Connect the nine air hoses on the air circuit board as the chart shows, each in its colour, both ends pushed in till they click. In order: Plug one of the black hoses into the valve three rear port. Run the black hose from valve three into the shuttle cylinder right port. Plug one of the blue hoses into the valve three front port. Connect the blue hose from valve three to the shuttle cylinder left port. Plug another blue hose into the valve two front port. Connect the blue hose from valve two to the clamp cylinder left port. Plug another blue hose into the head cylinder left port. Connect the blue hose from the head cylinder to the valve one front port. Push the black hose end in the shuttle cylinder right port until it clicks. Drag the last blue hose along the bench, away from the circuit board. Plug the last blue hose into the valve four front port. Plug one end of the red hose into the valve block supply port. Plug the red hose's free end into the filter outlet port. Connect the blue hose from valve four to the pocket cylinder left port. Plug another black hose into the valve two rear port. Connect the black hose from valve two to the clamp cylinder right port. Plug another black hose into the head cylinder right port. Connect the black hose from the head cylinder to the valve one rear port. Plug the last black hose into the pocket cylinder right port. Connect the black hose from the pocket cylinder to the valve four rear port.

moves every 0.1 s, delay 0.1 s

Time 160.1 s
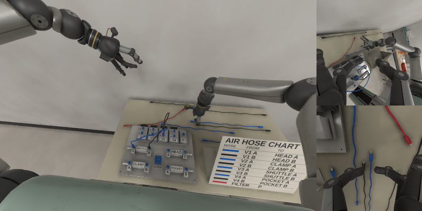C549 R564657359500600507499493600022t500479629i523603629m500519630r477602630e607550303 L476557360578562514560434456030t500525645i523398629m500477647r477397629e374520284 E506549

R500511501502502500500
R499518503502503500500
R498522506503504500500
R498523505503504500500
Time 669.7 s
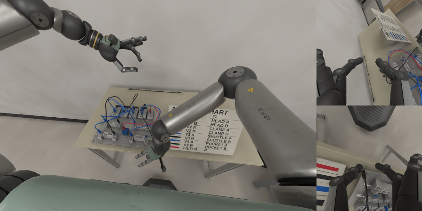C549 R495661297488599510409493460030t500475645i523598633m500522647r477602629e560550317 L476558361578561514464561429030t500525645i523397629m500477647r477400632e374527287 E506549

R502501505506499496500i500504496
R502503509509499494500
R503504512510499493500
R503503512511498493500
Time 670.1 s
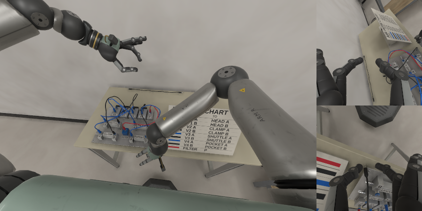C549 R496663301494598520409503458030t500475645i523598633m500522647r477602629e554550316 L476558361578561514464561429030t500525645i523397629m500477647r477397629e374527287 E506549

R502502511510498494500i500506494e479506498
R500502510507499496500e488509498
R498502509504500498500i500504496e496509500
R498502510i500504496
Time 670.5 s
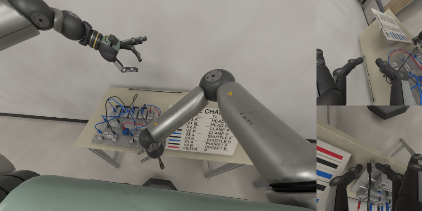C549 R496664306501595531411514458030t500475645i523599632m500522647r477602629e546552316 L477558361578561514464561429030t500525645i523397629m500477647r477397629e374527288 E506549

R497502508
R498501506i500504496
R498500503
hold
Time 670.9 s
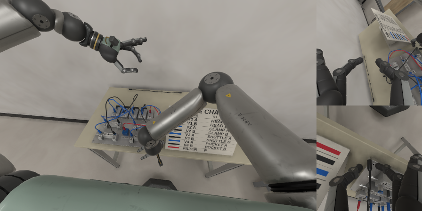C549 R495666310501595532411515458030t500475645i523598633m500522647r477602629e546554315 L476559361578561514464561429030t500525645i523397629m500477647r477397629e374527287 E506549

hold
Ri500504496
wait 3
Rt500503500m500497500
Rt500504500i500505496m500495500
Rt500504500
Rt500504500m500495500
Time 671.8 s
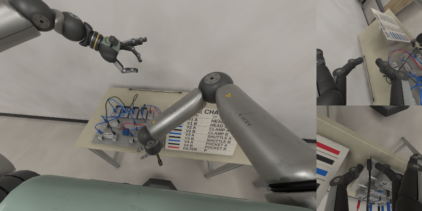C549 R494666310501595532411515458026t500477645i523598633m500521647r477602629e546554315 L476559361578561514464561429030t500525645i523397629m500477647r477397629e374527287 E506549

Rt500504500m500495500
Rt500504500m500495500
Rt500504500m500495500
Rt500504500m500495500
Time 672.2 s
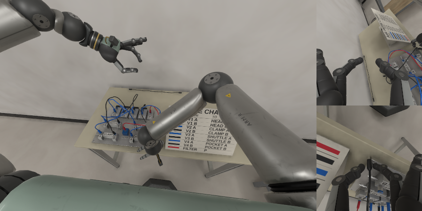C549 R494666310501595532411515458016t500481645i523602630m500515647r477602629e546554315 L476559361578561514464561429030t500525645i523397629m500477647r477397629e374527287 E506549

Rt500504500m500495500
Rt500504500m500495500
Rt500502499m500495498r500500501
Rt500508497i500498501m500486493r500498502
